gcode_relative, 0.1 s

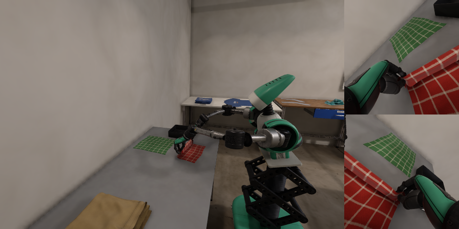R 613 -117 57, -3 1 -100, 98 -18 -3, 0, tips 16 46 122, 27 55 126, 4 53 125, -12 49 122, -27 50 109. L 667 109 56, -1 1 -100, -98 19 1, 0, tips 17 -48 121, 29 -55 126, 3 -52 125, -12 -47 122, -28 -50 109. Base. Camera 447 1224 681, 23 -93 -29, -97 -24 -1

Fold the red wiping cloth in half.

T1 G91 G1 X-7.1 Y1.2 Z-4.6 A0.1 B0.9 C0.0 S0.0
T2 G91 G1 X-6.5 Y0.9 Z-4.5 A0.1 B0.9 C0.0 S0.0
